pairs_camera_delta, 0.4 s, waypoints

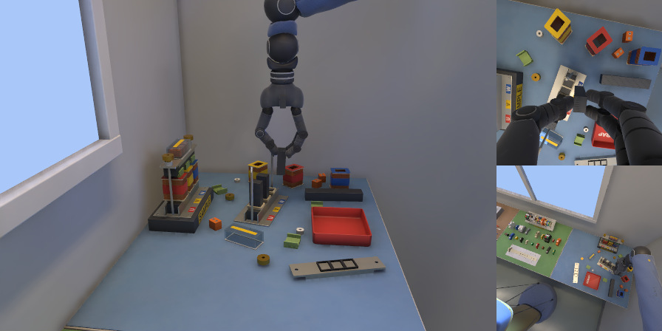R 89 -45 1054, 2 93 36, 100 -1 -3, 15, tips 0 -18 174, 15 20 177, -15 19 176. Base. Camera 1322, -1 -94 -34

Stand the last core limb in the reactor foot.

position x=-9 y=-10 z=-1 rotation rx=-0.1 ry=-15.9 rz=-6.3 grip=-15 thumb thumb_x=+0 thumb_y=+26 thumb_z=-14 index index_x=+0 index_y=-23 index_z=-9 middle middle_x=+0 middle_y=-22 middle_z=-9 | base forward=+0 left=+0 turn_left=+0.0
